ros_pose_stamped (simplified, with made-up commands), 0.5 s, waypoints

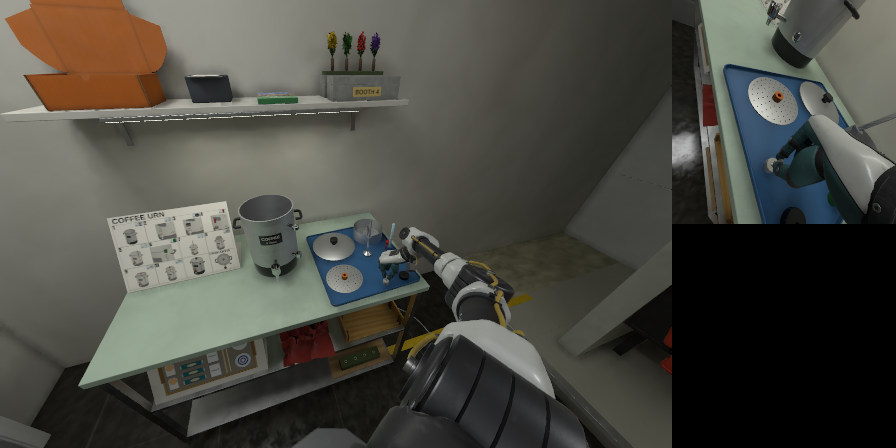R 339 -659 54, 0 0 -100, 96 28 0, 0, tips 15 34 125, 17 51 125, 6 44 67, -10 41 60, -21 41 54. Base. Head -46 35. Camera 59 -71 747, 56 -59 -58, -72 -69 1
pose: {position: {x: 0.3387, y: -0.6587, z: 0.0538}, orientation: {x: -0.601, y: -0.800, z: -0.001, w: 0.001}}
gripper: {position: 0.0000}
thumb: {thumb_x: 0.0146, thumb_y: 0.0340, thumb_z: 0.1245}
index: {index_x: 0.0166, index_y: 0.0513, index_z: 0.1254}
middle: {middle_x: 0.0062, middle_y: 0.0437, middle_z: 0.0675}
ring: {ring_x: -0.0095, ring_y: 0.0412, ring_z: 0.0600}
little: {little_x: -0.0211, little_y: 0.0408, little_z: 0.0543}
base: {forward: 0.0000, left: 0.0000, turn_left: 0.000}
head: {pan: -0.803, tilt: 0.603}

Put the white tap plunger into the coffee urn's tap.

pose: {position: {x: 0.4471, y: -0.5454, z: 0.1340}, orientation: {x: -0.791, y: -0.611, z: 0.000, w: -0.005}}
thumb: {thumb_x: 0.0156, thumb_y: 0.0420, thumb_z: 0.1226}
index: {index_x: 0.0166, index_y: 0.0502, index_z: 0.1244}
middle: {middle_x: 0.0061, middle_y: 0.0437, middle_z: 0.0673}
ring: {ring_x: -0.0096, ring_y: 0.0414, ring_z: 0.0597}
little: {little_x: -0.0203, little_y: 0.0401, little_z: 0.0551}
base: {forward: 0.0000, left: -0.0001, turn_left: 0.000}
head: {pan: -0.802, tilt: 0.604}
